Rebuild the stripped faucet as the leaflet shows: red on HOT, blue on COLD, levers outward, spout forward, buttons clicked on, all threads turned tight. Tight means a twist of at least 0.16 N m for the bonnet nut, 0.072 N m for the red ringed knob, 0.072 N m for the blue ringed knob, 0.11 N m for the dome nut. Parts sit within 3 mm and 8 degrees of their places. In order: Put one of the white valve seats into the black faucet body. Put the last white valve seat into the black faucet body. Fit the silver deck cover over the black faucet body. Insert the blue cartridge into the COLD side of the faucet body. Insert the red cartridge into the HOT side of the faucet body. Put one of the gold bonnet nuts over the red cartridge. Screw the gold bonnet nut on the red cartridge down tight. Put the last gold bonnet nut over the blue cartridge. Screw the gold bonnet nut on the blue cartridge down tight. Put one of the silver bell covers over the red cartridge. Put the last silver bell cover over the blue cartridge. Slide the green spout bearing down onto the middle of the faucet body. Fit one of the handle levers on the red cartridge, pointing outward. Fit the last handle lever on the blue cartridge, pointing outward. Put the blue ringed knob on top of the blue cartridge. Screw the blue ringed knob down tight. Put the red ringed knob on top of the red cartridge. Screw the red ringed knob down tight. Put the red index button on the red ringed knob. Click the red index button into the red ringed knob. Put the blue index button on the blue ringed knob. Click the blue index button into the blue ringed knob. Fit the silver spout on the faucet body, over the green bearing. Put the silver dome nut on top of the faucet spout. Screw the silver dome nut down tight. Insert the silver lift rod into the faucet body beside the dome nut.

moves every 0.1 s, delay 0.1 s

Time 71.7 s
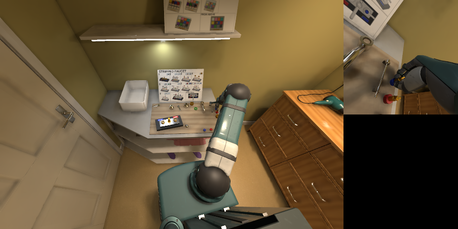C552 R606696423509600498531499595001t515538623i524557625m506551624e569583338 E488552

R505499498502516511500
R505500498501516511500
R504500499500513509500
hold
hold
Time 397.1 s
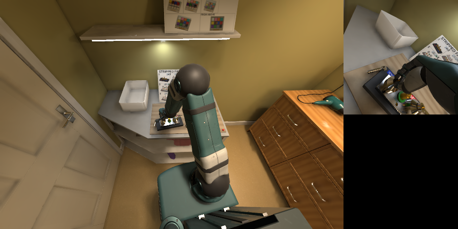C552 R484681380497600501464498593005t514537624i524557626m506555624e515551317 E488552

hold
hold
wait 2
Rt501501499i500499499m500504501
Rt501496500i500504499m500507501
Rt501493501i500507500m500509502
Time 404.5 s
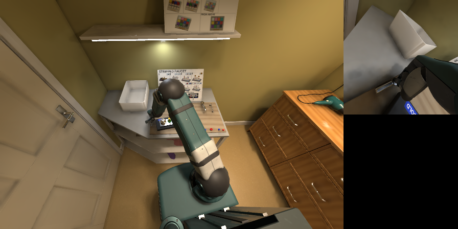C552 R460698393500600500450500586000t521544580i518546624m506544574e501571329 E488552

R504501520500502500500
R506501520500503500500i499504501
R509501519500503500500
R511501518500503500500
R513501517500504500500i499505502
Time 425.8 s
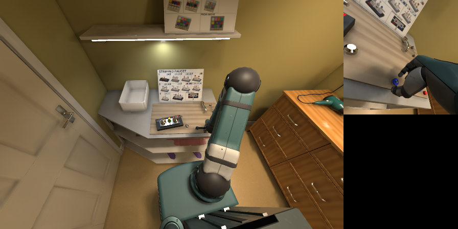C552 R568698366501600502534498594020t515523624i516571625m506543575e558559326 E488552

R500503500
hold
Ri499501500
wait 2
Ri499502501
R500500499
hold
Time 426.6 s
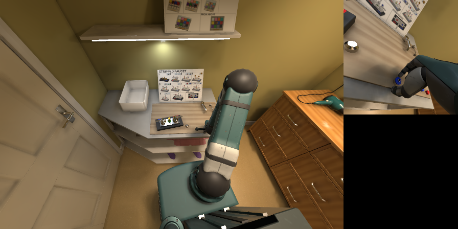C552 R568701366501600502534497594020t515523624i515570625m506543575e559561328 E488552

hold
R501501500
Ri500501500
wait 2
Rt500505500i500495500
hold
Ri500494500
Rt500504500i500493499
Ri501493499
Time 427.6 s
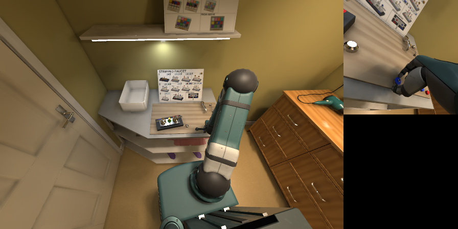C552 R568700366501600502534497594014t515527624i515568626m506543574e558561327 E488552

Rt500499500i501493500
hold
Ri500494500
Ri501492499
Ri501491499
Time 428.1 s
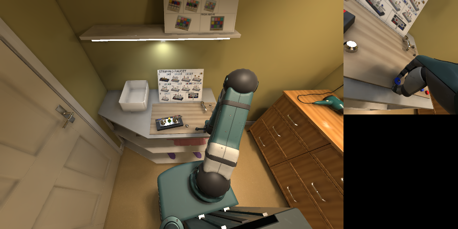C552 R569700366501600502534497594012t515527624i515563626m506543574e558561327 E488552

Ri501493499
Rt501505499i501494498m500500499
Rt501510498i501492497m500500497
Ri501492497
R499496499t500510498i501491497m500500497
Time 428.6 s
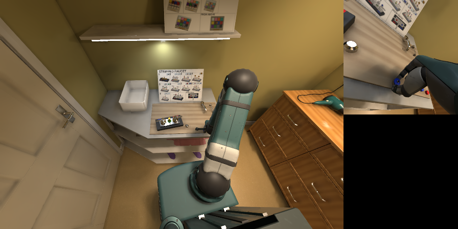C552 R569700366501600502534497594010t515526624i516558626m506543573e558561327 E488552

R500486499m500500497
R494475503500498500500t501509498m500500497
R483468509500495500500m500500497
R471468515500491500500
R462474519500489500500m500500497
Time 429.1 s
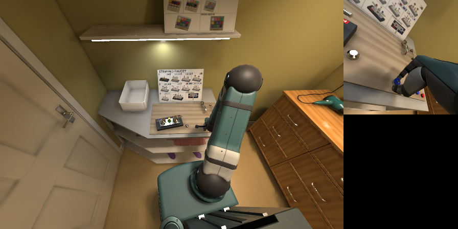C552 R564690369501600502529498596009t515527624i516558626m506544568e551551319 E488552

R456480520500487500500
R452483519500487500500m500500497
R450484517500487501500
R449485514500487501500m500500497
R449485512500487501500
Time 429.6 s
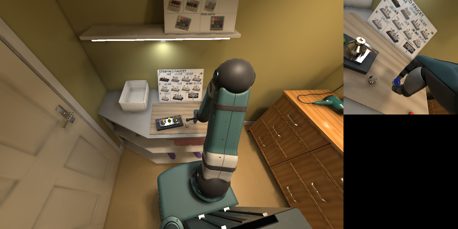C552 R541680378501600502507498600009t515527624i516558626m506544565e539546314 E488552

R448486509500488501500
R447485507500488501500m500501499
R447485504500488500500
R447486501500488500500
R447486499500488501500
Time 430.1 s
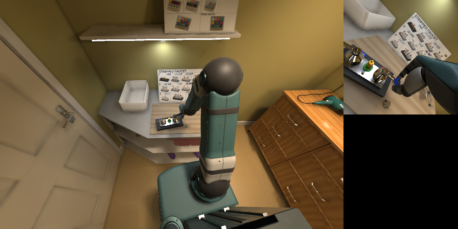C552 R515672382500600502484498599009t515527624i516558626m507545562e529543309 E488552

R447488497500488501500
R448490495500488501500
R452497493500489501500
R459507493500491501500
R471516494500494501500
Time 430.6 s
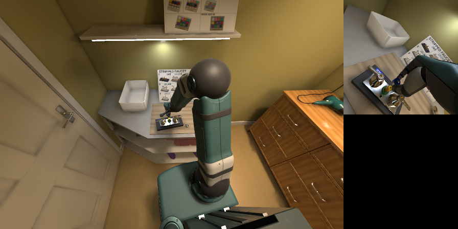C552 R492667381500600502466498594009t515527624i516558626m507545562e522543307 E488552

R485519496
R495515498500499500500
R499507499
hold
hold
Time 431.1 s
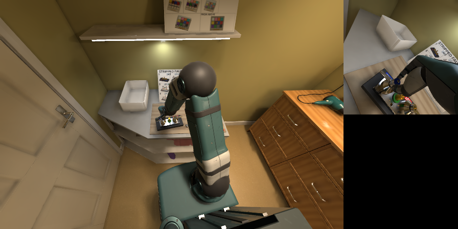C552 R484674379499600502460498592009t515527624i516558626m507545562e517547312 E488552

hold
hold
R500501502499501501500
R500502503498502501500
R500502504498502501500
R500502504498502501500
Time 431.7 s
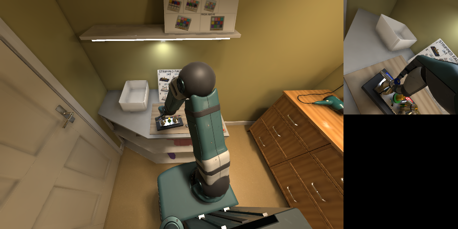C552 R484675380499600500462500593009t515527624i516558626m507545562e517547312 E488552

R500503503
R500505501499501500500
hold
hold
hold
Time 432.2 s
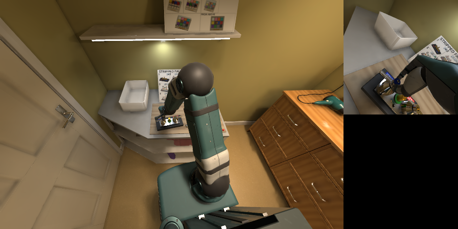C552 R484677381498600498464501593009t515527624i516558626m507545562e517549314 E488552

R500500500
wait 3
R500502500
R500504500
hold
hold
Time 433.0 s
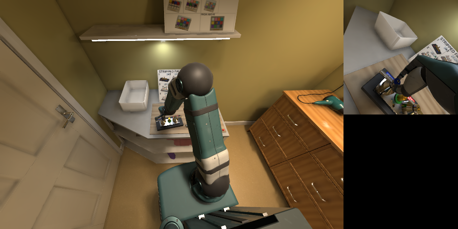C552 R484677381498600498464501593009t515527624i516558626m507545562e516549314 E488552

hold
hold
hold
R503502498498519513500t502513497i502489496
R507503496496537528500t502514496i502487495
R508504495498543537500
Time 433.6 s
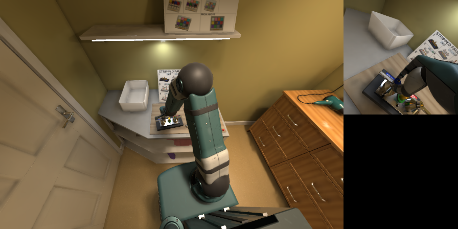C552 R484678380485599498481499598009t514528624i516558626m507545562e517549315 E488552

R507505495503540540500t503513497
R506507494509535544500t503512497
R506507494513528544500
R504505496509517530500
R502502498504506512500
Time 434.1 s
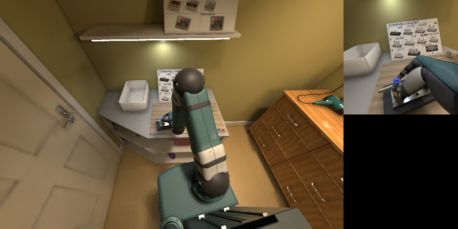C552 R485679379430563534543499590008t515529624i516559626m507545562e515559325 E488552

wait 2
Rt502509498i502489497
Rt501503499i501496499
Rt500499500i500501500
Rt500497500i499503500
Rt500495500i499504500
Rt500496500
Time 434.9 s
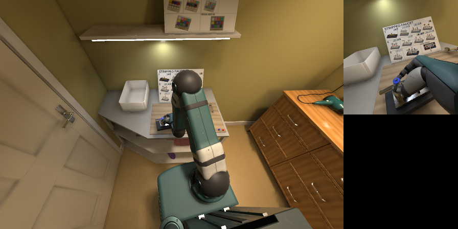C552 R486679379428559536545499589012t515527624i515561626m507545562e514562328 E488552

Rt500499500i500506499m500500502
Rt500503500i500504499
R499500500499499497500m500499507
R496498503493489480500i500501500m500499504
R495495505487477462500m500499507
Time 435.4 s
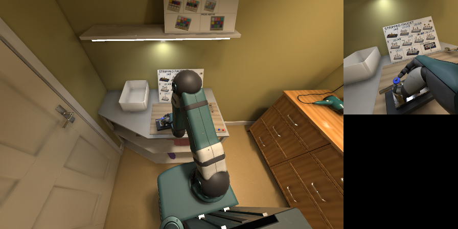C552 R485679379430564533543499590014t515526624i515567625m507544567e515559325 E488552

R495493504489467455500m500500505
R495494503494461457500m500500505
R494497502500456460500
R493498500506453463500
R494500497512452467500
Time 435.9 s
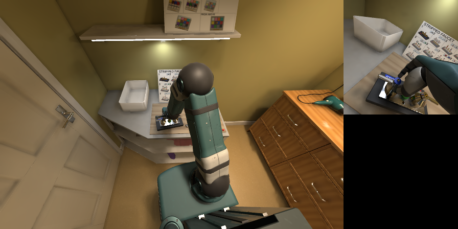C552 R484678380482598499485498599014t515527624i515567625m507543573e517549315 E488552

R495501495518452470500
R496502493525454472500
R497503492531456474500
R499505492538462477500
R500506492541469481500
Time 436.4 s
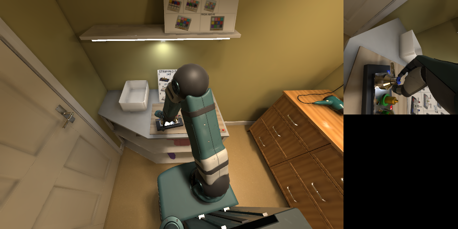C552 R484678379524588541415498553014t515527624i515567625m507543574e513550314 E488552

R500504494528482489500
R500501498512494496500
R501500500503499499500
hold
hold
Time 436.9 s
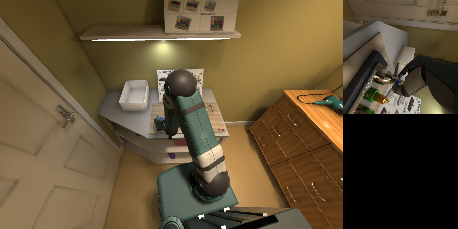C552 R484679378521559578403500526014t515527624i515567625m507543574e508557320 E488552

hold
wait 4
R500500501498501500500t500504500i500496500
R500499501497501501500
R500499500497502501500i500495500
R500500500497502501500t500499500i500495500
